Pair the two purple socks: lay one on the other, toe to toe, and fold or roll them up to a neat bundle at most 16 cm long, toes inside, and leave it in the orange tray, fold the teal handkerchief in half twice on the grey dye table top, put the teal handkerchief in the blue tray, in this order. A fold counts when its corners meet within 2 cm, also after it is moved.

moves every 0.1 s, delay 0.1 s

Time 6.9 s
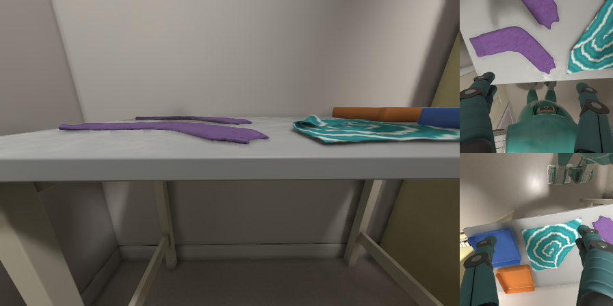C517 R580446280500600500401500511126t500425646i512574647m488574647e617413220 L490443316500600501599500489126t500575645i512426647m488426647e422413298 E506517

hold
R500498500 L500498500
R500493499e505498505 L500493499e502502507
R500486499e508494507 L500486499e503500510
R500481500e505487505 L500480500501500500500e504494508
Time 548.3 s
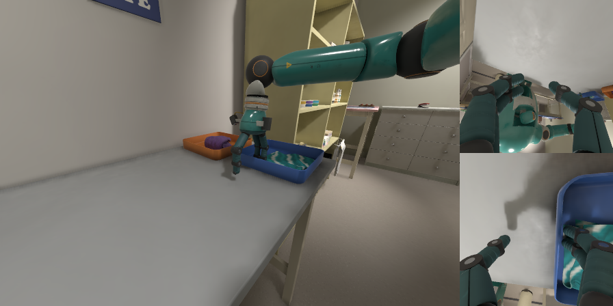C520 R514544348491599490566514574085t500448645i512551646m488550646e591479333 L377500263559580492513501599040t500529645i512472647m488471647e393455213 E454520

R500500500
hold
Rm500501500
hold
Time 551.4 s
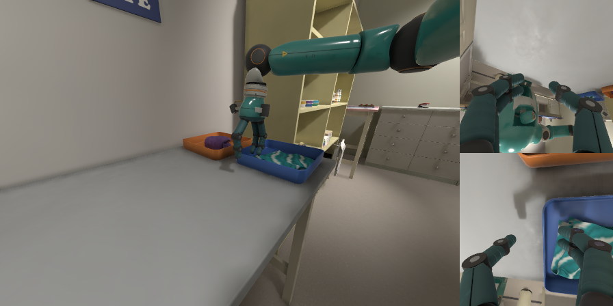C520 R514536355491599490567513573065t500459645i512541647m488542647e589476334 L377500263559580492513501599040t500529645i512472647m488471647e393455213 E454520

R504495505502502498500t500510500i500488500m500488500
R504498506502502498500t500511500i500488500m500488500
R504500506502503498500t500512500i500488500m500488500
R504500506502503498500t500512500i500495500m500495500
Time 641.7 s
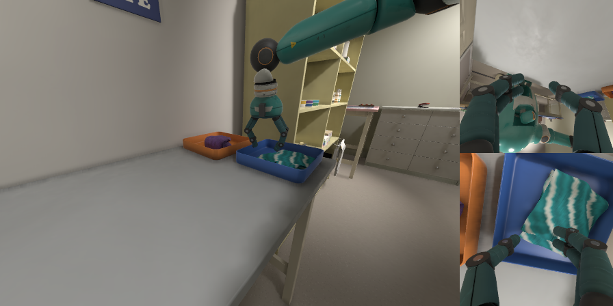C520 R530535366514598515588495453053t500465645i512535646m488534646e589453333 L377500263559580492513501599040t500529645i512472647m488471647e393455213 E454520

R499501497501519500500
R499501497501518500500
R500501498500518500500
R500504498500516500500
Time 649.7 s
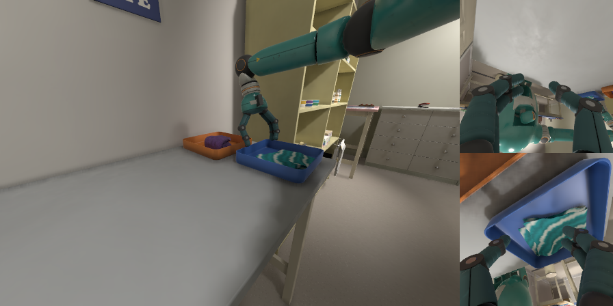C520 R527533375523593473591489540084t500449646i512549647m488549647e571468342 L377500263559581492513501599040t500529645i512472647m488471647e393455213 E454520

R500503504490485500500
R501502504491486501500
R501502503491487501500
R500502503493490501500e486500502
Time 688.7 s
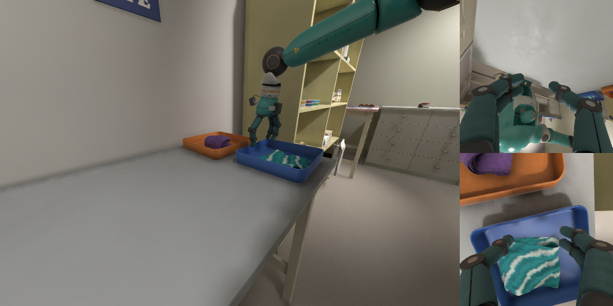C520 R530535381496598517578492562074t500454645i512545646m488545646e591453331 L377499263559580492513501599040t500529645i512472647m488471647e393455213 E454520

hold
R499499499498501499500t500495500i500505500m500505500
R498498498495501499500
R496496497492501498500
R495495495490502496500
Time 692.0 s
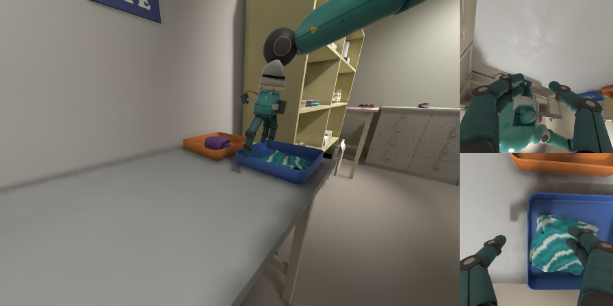C520 R523532356489598513560496580100t500441645i512557646m488557647e595446327 L377500263559580491513501599040t500529645i512472647m488471647e393455213 E454520

R509500495501486498500
R511500493501483497500
R511500493501482497500
R511499493501482498500
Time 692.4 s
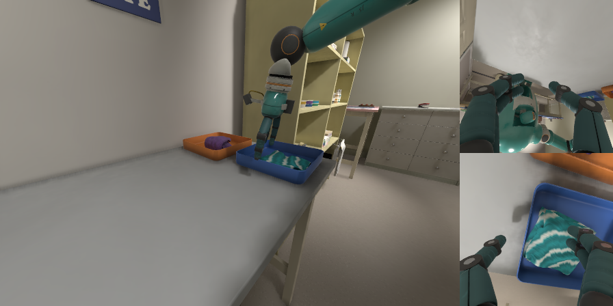C520 R527532353489599512540494591100t500441645i512557646m488557647e596443324 L377500263559580491513501599040t500529645i512472647m488471647e393455213 E454520

R511499493501482497500
R511500493501482497500
R511500493501483498500
R511499493501483498500
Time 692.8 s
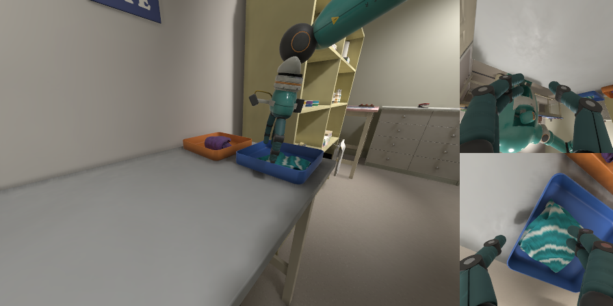C520 R532532350490599510514491599100t500441645i512557646m488557647e598438321 L377500263559580491513501599040t500529645i512472647m488471647e393455213 E454520

R511499494501482497500
R511500493501482497500
R511500493501482497500
R511500494501482497500
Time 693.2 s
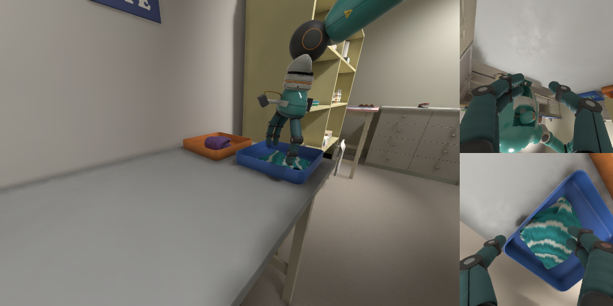C520 R536532347491599509487490599100t500441645i512557646m488557647e599434317 L377500263559580491513501599040t500529645i512472647m488471647e393455213 E454520

R510500493501482498500
R511500493501482498500e504495491
R511499493501482497500
R510499493501482497500
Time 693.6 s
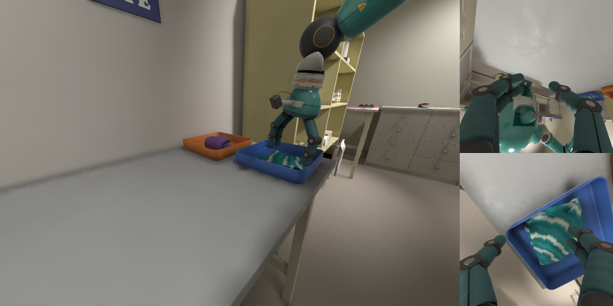C520 R541532345492599508460489591100t500441645i512557646m488557647e600431314 L377500263559580491513501599040t500529645i512472647m488471647e393456213 E454520

R511499493501483498500 L500499500
R511500493501483498500
R510500494501484497500
R507500496501488498500
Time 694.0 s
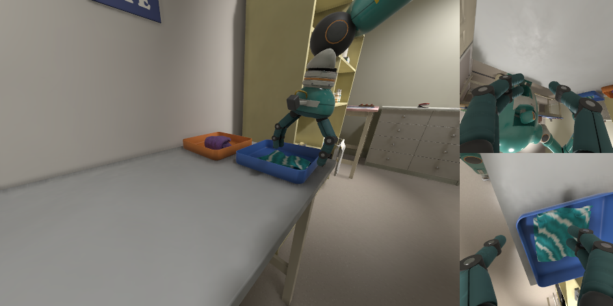C520 R545532341493599508437489577100t500441645i512557646m488557647e601427310 L377500263559580492513501599040t500529645i512472647m488471647e393455213 E454520

R505500498500493499500
R502500499500497499500
hold
R500500499
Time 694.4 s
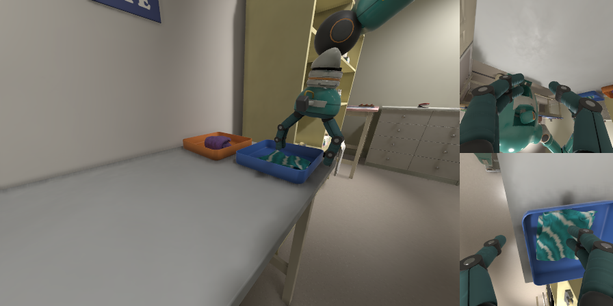C520 R547531341494599508430490571100t500441645i512557646m488557647e602426308 L377500263559580492513501599040t500529645i512472647m488471647e393455213 E454520

hold
hold
hold
R497496501499502500500t500493500i500507500m500507500
R494492502499504500500t500485500i500516500m500516500
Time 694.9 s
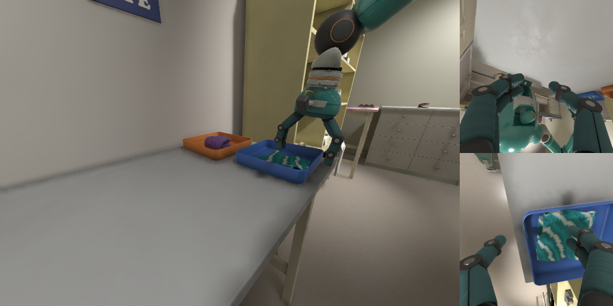C520 R547531340494600508430490571100t500441645i512558646m488558647e602426308 L377500263559580492513501599040t500529645i512472647m488471647e393455213 E454520

R490485503499508500500t500488501i500511501m500511501
R486479503498512499500i500509500m500509500
R483475504497515499500t500497500
R483475504497515499500
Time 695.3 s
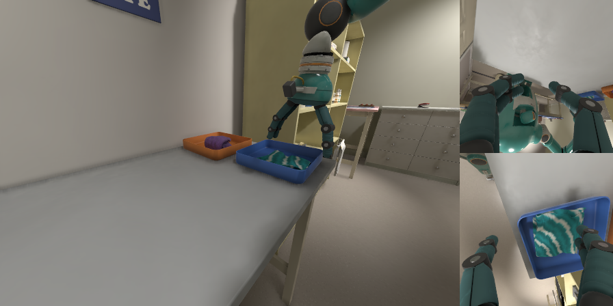C520 R542524342496600506441493580126t500427646i512573647m488573647e601427309 L377500263559580492513501599040t500529645i512472647m488471647e393455213 E454520

R483475504497515499500
R483475504497515499500
R483475505497515499500
R485477504497513499500
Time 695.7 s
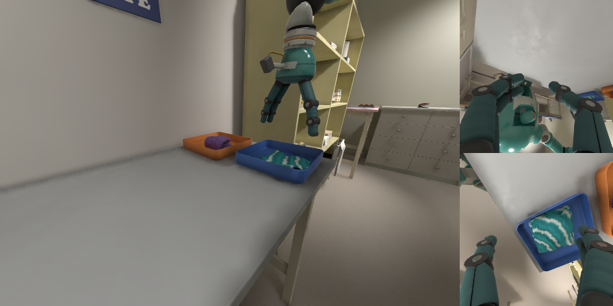C520 R534513344499600502461497592126t500425646i512574647m488574647e600429313 L377500263559580492513501599040t500529645i512472647m488471647e393455213 E454520

R489483503498510500500
R493490502499506500500
R496495501500503500500
hold
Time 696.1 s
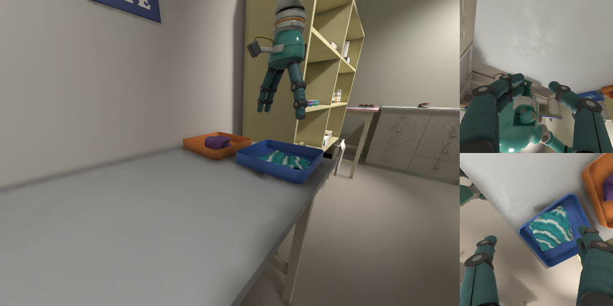C520 R530506345500600500473500596126t500425646i512574647m488574647e599433317 L377500263559580492513501599040t500529645i512472647m488471647e393455213 E454520

R500500500500500500500
hold
hold
hold
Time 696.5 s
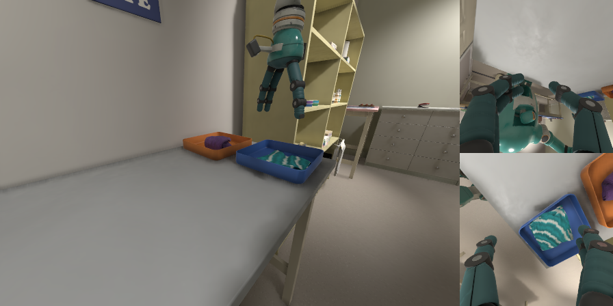C520 R530506345500600500474500596126t500425646i512574647m488574647e598433317 L377500263559580492513501599040t500529645i512472647m488471647e393455213 E454520

hold
hold
hold
hold
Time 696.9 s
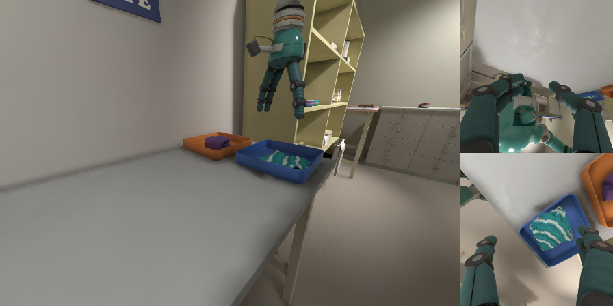C520 R530506345500600500474500596126t500425646i512574647m488574647e598433317 L377500263559580492513501599040t500529645i512472647m488471647e393455213 E454520

done
